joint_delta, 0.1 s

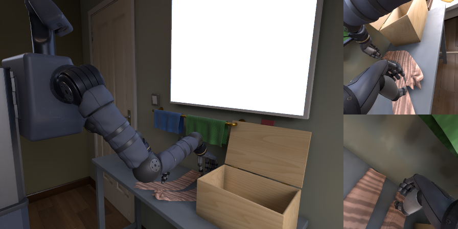R joints 22 25 -10 79 21 -60 11, 622 -347 65, 3 0 -100, 99 -10 3, 28, tips 14 25 124, 22 69 126, 4 68 125, -13 68 122, -28 70 110. L joints 49 -5 -90 81 23 -57 44, 398 -231 65, 1 -2 -100, -61 79 -3, 28, tips 12 -25 123, 25 -68 126, 4 -68 126, -13 -67 122, -28 -70 110. Torso joints 799. Camera -224 -815 506, 77 62 -15, 63 -77 1

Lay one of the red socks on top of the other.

R494504507498498505504512t501494501i499505500m500505500r500506500l500506500 L497485499479500508494512t501506501i498494500m500494500r500493500l500494500
